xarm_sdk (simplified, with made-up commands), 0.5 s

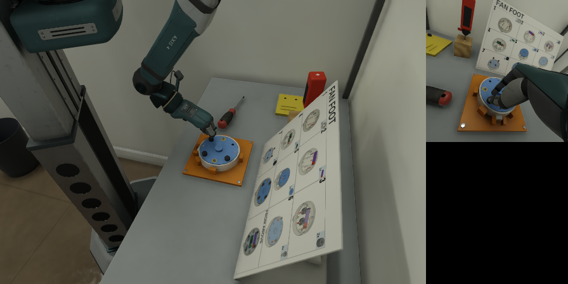R 330 -123 74, 31 14 -94, 62 -78 9, 0, tips 15 37 124, 16 56 126, 6 43 75. Base. Camera 248 -704 632, 11 69 -71, 98 -21 -5
arm.set_servo_cartesian([329.8, -123.1, 74.3, 174.3, -19.2, 40.3])
arm.set_gripper_position(0)
arm.move_thumb(15.1, 37.1, 124.0)
arm.move_index(16.3, 55.5, 125.9)
arm.move_middle(6.2, 43.2, 74.5)
base.move(0.0, 0.0, 0.0)

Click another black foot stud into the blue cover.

arm.set_servo_cartesian([332.6, -121.5, 71.5, 179.5, -1.1, 61.3])
arm.set_gripper_position(5)
arm.move_thumb(15.2, 42.8, 124.1)
arm.move_index(16.1, 51.2, 125.7)
arm.move_middle(6.2, 43.2, 74.6)
